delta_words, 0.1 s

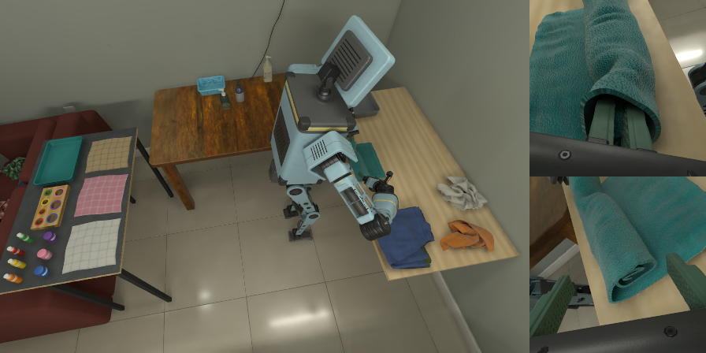R 539 1338 871, -13 52 85, 93 36 -8, 96. L 498 1372 1117, 14 52 -84, -91 40 10, 8. Base. Camera 2207, -3 83 55, 100 4 0

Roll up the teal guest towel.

R left 1 away 2 ccw 1 tipright 2 L right 0 tipaway 0 close 2 B500500500
